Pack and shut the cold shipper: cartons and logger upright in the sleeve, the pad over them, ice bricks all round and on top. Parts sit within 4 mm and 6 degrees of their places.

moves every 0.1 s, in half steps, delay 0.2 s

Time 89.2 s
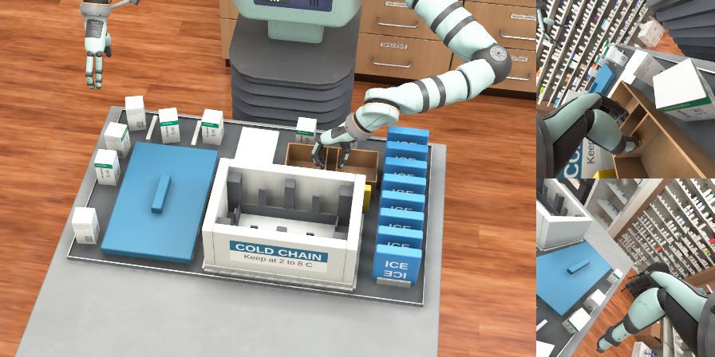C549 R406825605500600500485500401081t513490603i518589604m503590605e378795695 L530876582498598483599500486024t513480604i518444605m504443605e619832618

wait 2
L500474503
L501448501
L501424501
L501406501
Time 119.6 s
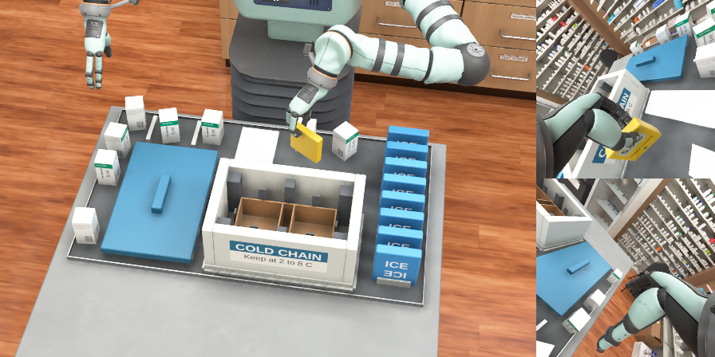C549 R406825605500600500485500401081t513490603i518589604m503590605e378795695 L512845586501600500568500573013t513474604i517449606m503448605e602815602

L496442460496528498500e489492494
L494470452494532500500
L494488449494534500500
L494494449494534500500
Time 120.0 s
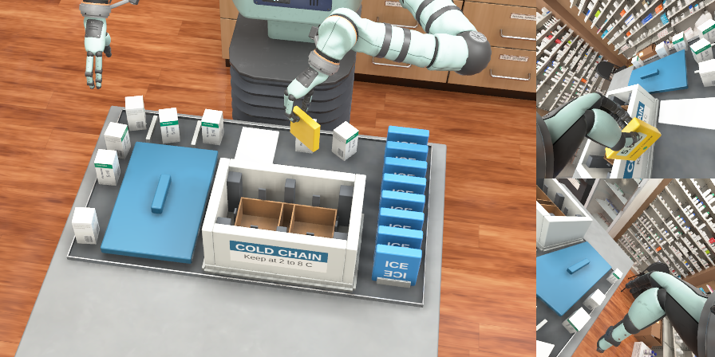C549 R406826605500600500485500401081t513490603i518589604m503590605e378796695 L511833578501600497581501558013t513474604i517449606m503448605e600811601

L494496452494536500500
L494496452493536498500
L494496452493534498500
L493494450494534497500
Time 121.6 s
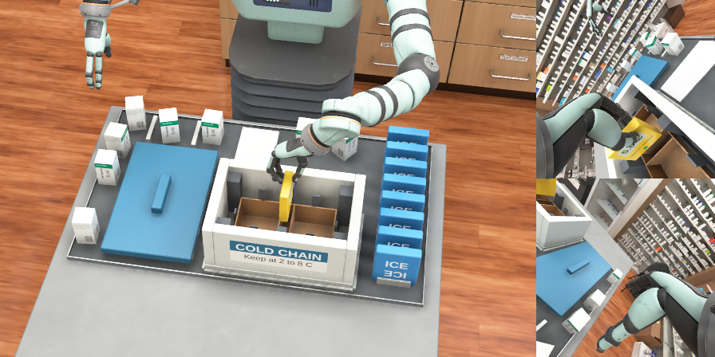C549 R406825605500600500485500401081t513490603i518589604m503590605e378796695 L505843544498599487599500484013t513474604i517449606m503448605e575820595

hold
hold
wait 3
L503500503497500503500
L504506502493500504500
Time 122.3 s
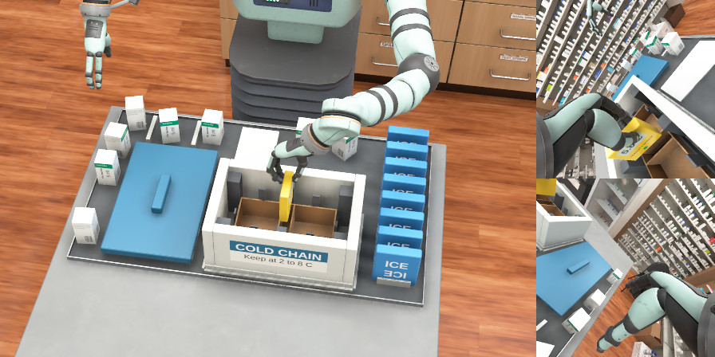C549 R406825605500600500485500401081t513490603i518589604m503590605e378796695 L505843544498599487599500484013t513474604i517449606m503448605e575820595

L504514502
L504520502
L503522503
L503520503
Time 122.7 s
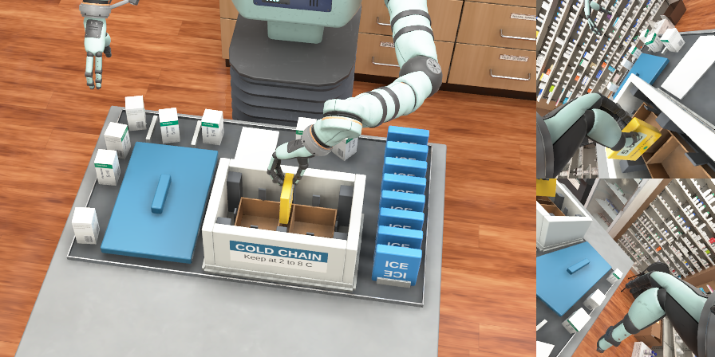C549 R406825605500600500485500401081t513490603i518589604m503590605e378796695 L505845543496599484599501484013t513474604i517449606m503448605e576823596

L501516501
L501514501
L503512503
L503510503
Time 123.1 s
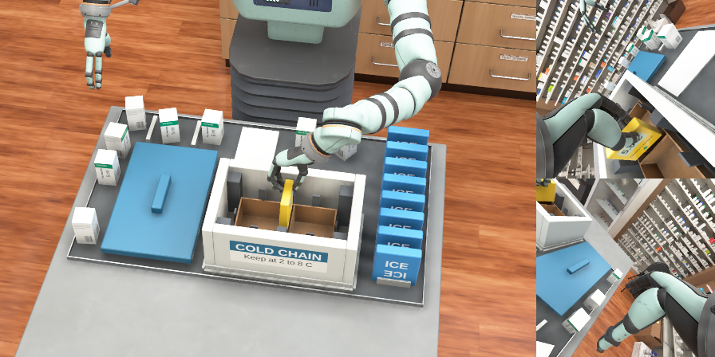C549 R406825605500600500485500401081t513490603i518589604m503590605e378796695 L505850543496599484599501484013t513474604i517449606m503448605e576825597

L503504503
L503500503
hold
hold
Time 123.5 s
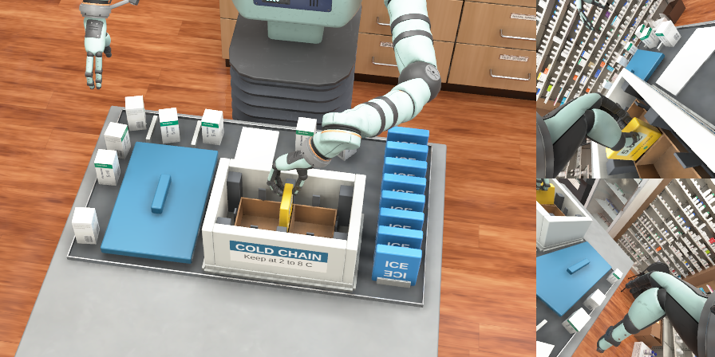C549 R406825605500600500485500401081t513490603i518589604m503590605e378796695 L505853544496599484599501484013t513474604i517449606m503448605e576827597

hold
L503502503499502501500
L504510502
L503520497507502499500
L500528492514500498500
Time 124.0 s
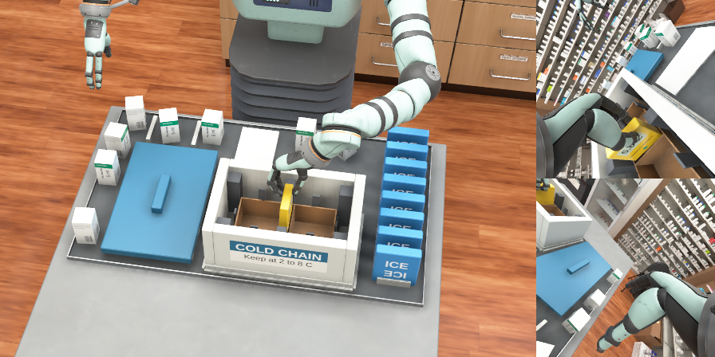C549 R406825605500600500485500401081t513490603i518589604m503590605e378796695 L505854544496598483599501483013t513474604i517449606m503448605e576828597

L498532489516500497500t500487496m501504499
L499530490516500497500
L502524496
L503514500501500499500
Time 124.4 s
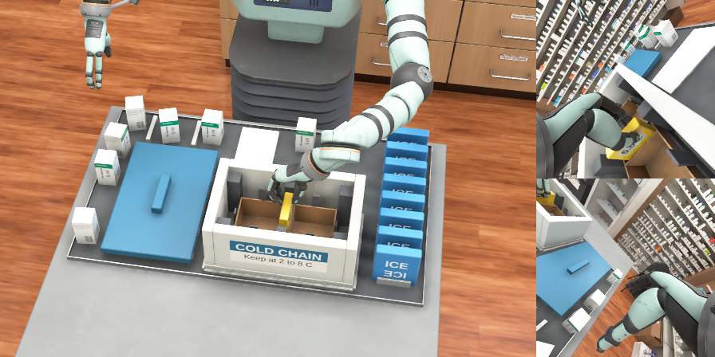C549 R406825605500600500485500401081t513490603i518589604m503590605e378796695 L505861542498600494598501483013t512474604i517449606m503448605e568827597

L504510504
L504508504
hold
L501500501
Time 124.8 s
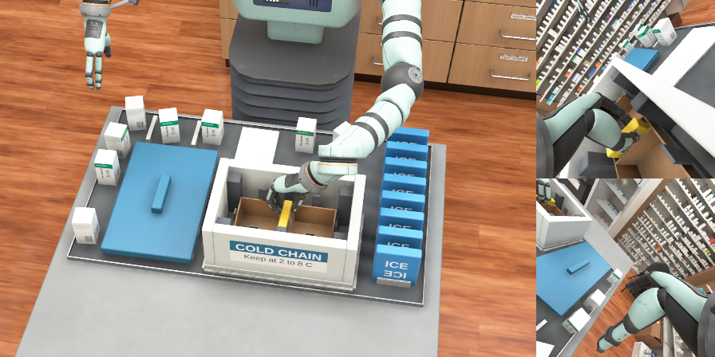C549 R406825605500600500485500401081t513490603i518589604m503590605e378796695 L505865541499600496598501483013t512474604i517449606m504448605e567828597

L501498501
hold
hold
Lt501493498i500505498m500502499
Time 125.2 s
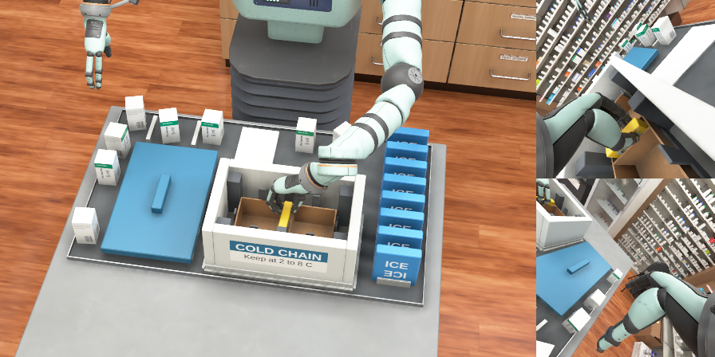C549 R406825605500600500485500401081t513490603i518589604m503590605e378796695 L505865541499600496599501483015t512476604i517448606m504448606e567828597

Lt499500500i500501500m500501500
Lt500501500i500499500m500499500
Lt500501500i500498500m500498500
Lt500501500i500497500m500497500
Lt500502500i500497500m500497500
Lt500503500i500497500m500497500
hold
Lt500501500i500497500
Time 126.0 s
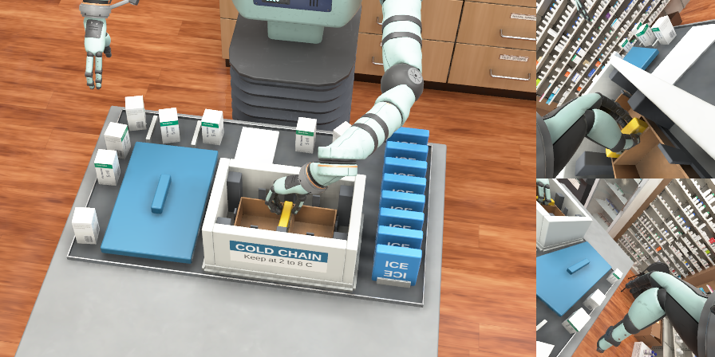C549 R406825605500600500485500401081t513490603i518589604m503590605e378796695 L505865541499600496599501483021t512478605i517445606m504444606e567828597

Lt501500500i500498500
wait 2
L503476503t501505500i500495500m500495500
L504452504t500510500i500490500m500489500
L505430509t500514500i500487500m500486500
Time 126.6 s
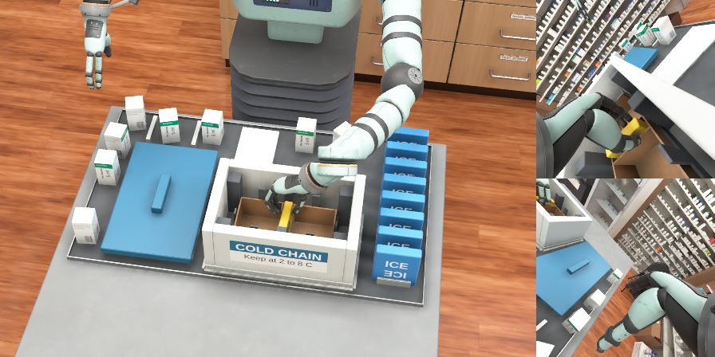C549 R406825605500600500485500401081t513490603i518589604m503590605e378796695 L505865541499600496599501483024t512479604i518442606m504443605e567827597

L505416520501500501500
L510420544t500506500
L515436570
L521468592503500500500
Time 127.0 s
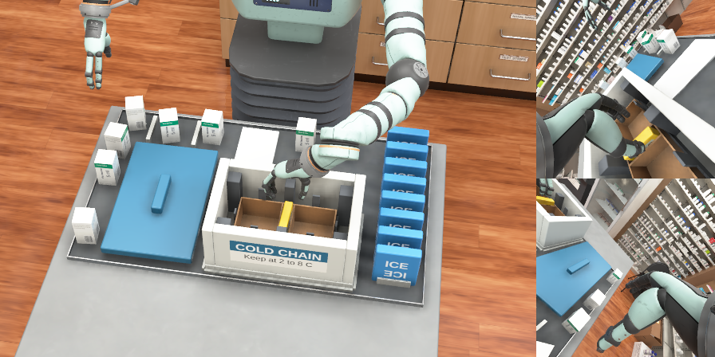C549 R406825605500600500485500401081t513490603i518589604m503590605e378796695 L505850544498600496599501483050t512492605i518429606m504429606e573822596

L523496603504500499500
L521514607504502499500
L520524606
L521528604504502499500
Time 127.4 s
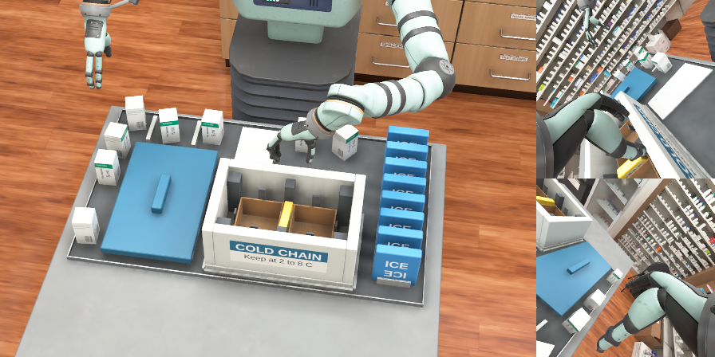C549 R406825605500600500485500401081t513490603i518589604m503590605e378796695 L509844564499600496599500483052t512493605i518429606m504428605e589827599

L520528606
L520526606506500500500
L520528603
L519534596e532532530
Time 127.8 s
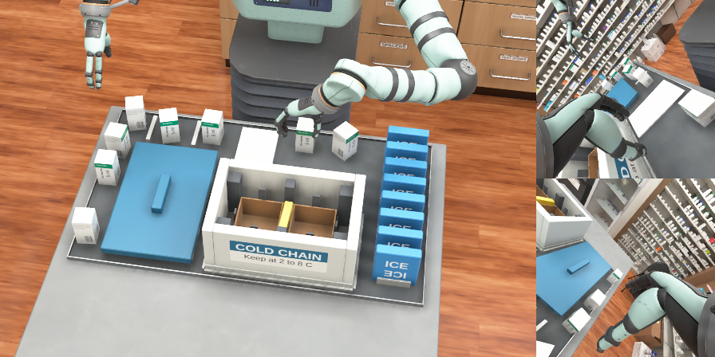C549 R406825605501600500485500401081t513490603i518589604m503590605e378796695 L513851587499600498598500483052t512493605i518429606m504428605e601832606

L517540584504502499500e524536530
L511542554
L504538526
L502522509
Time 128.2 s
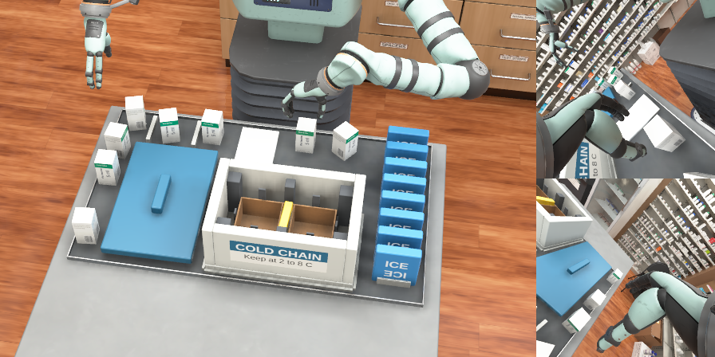C549 R406825605500600500485500401081t513490603i518589604m503590605e378795695 L517859606500600500598500482052t512493605i518429606m504428605e607838612

hold
hold
hold
hold
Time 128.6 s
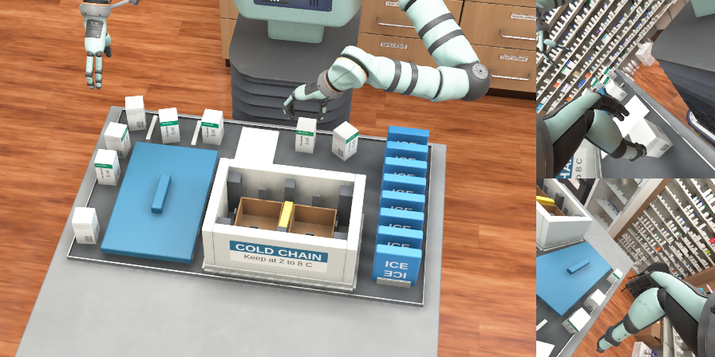C549 R406825605500600500485500401081t513490603i518589604m503590605e378795695 L517863607500600500598500482052t512493605i518429606m504428605e608841613

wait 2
L503516503
L503534503499500501500
L503536503
L501528501
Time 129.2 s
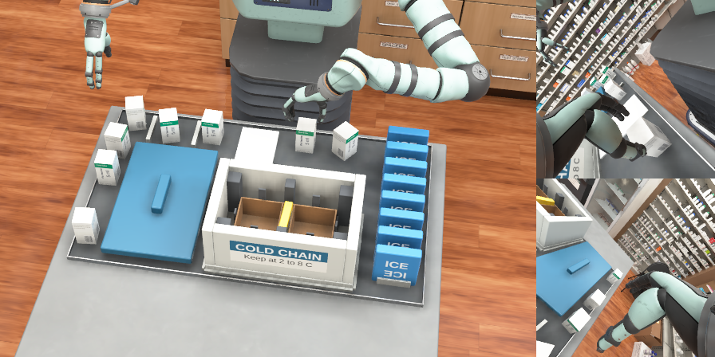C549 R406825605500600500485500401081t513490603i518589604m503590605e378795695 L517867607500600500598500482052t512493605i518429606m504428605e608843615

L501516501
hold
hold
hold
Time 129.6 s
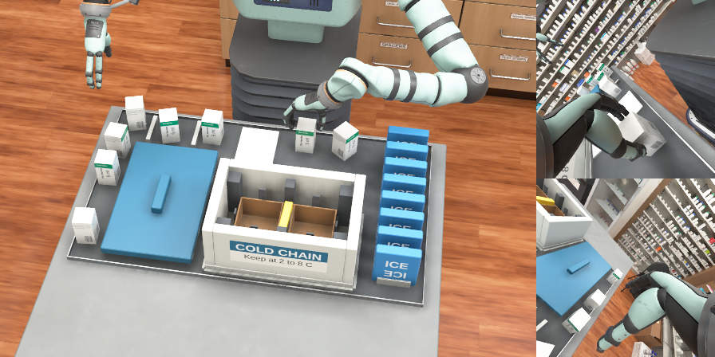C549 R406825605500600500485500401081t513490603i518589604m503590605e378795695 L517871608499600500598501482052t512493605i518429606m504428605e608846617

hold
Lt500494500i500504500m500505500
hold
Li500504500m500505500
Lt500496500i500505500m500505500
Lt500496500i500505500m500505500
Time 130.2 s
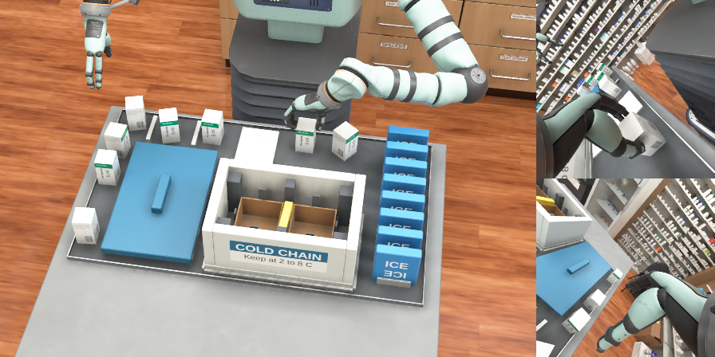C549 R406825605500600500485500401081t513490603i518589604m503590605e378795695 L517871608499600500598500482043t513488605i518432606m504433606e608846617

Lt500496500i500505500m500506500
Lt500499500i500501500m500501500
Lt500494499i500503499m500501499
Lt501489499i500506499m500502499
Lt501487498i500508499m500504499
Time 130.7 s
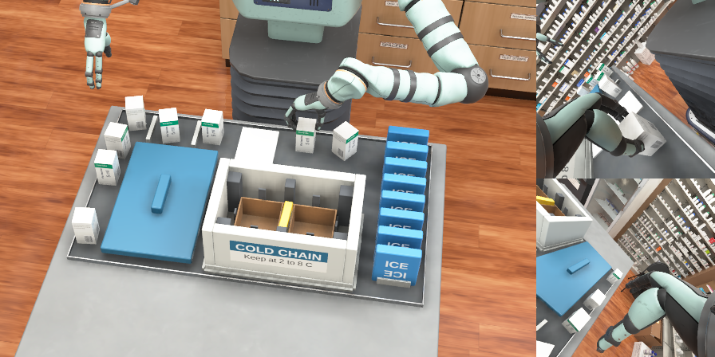C549 R406825605500600500485500401081t513490603i518589604m503590605e378795695 L517871608499600500598500482039t513488605i518436606m504436606e608846617

hold
Lt501487498i500509499m500506499
hold
hold
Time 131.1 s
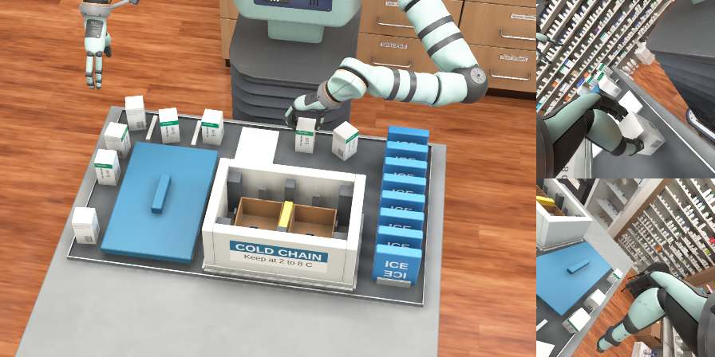C549 R406825605500600500485500401081t513490603i518589604m503590605e378795695 L517871608499600500598500482037t513486605i518436606m504436606e608846617

L503478500
L503456500
L501438499e496464477
L502424493e494454473
L504414480e493442468
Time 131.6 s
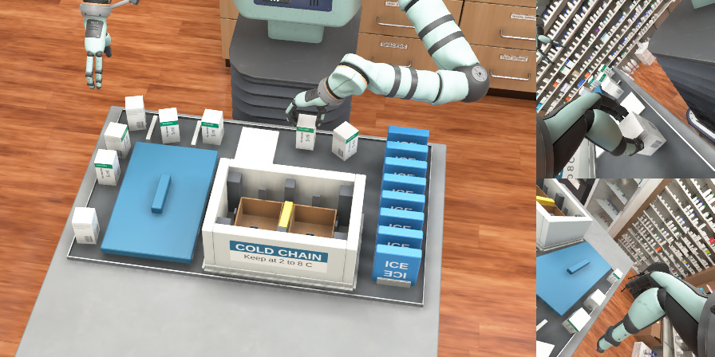C549 R406825605500600500485500401081t513490603i518589604m503590605e378795695 L517865607500600500598500482037t513486605i518437606m504436606e608841614

L505410466
L508416449
L509426435
L510440424
